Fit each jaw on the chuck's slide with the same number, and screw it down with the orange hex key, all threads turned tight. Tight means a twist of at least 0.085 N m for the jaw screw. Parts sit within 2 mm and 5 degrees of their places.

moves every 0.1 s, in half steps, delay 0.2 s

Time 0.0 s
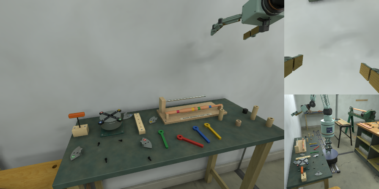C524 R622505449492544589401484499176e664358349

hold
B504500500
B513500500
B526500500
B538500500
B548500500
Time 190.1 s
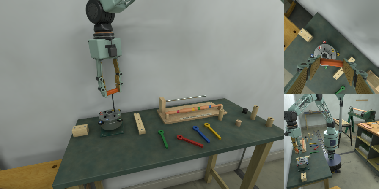C524 R463562406500600500564500577073e561438355

R500498500500418500500
R500500500500418500500
R500502502500418500500
R500500500500418500500
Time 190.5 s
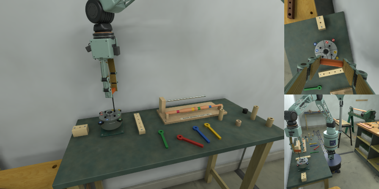C524 R463561406500600500507500600073e561438354

R498498500500418500500
R498498500500418500500
R500500500500418500500
R500500500500418502500
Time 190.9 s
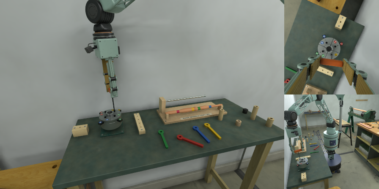C524 R463562407500600500448500585073e561438355

R500500500500418502500
R500500500500420500500
R498500498500418500500
R498500498500418500500
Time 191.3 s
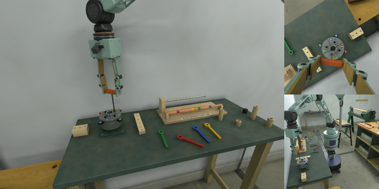C524 R463562407500600500408500539073e561438355

R500500500500422500500
R500504500500430500500
R500506500500452500500
R500508500500480500500
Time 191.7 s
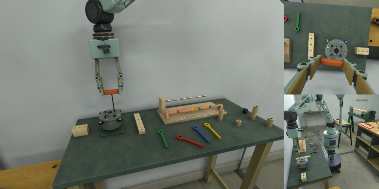C524 R462562406500600500402500481073e561438355

R500506500500508500500
R500504500500534500500
R500502500500554500500
R500502500500570500500
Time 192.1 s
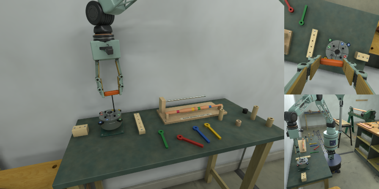C524 R462563406500600500404500473073e561439355

R500502500500580500500
R500502500500582500500
R502502500500582500500
R500502502500580500500
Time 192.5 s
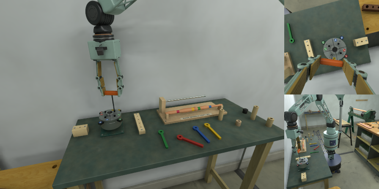C524 R462563406500600500403500526073e561439355

R500502502498580500500
R500502500498582500500
R502502500500582500500
R500502498502580500500
